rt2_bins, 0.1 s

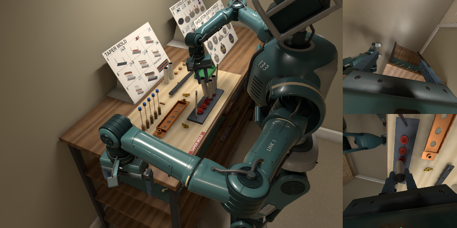R 349 -235 1016, -21 -1 -98, 97 9 -21, 26. L 451 449 1108, 0 0 -100, 100 -8 0, 110. Base. Camera 202 854 1742, 21 -73 -65, -97 -23 -5

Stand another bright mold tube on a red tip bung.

0 128 127 126 128 128 128 221 128 128 128 128 128 128 0 128 128 128
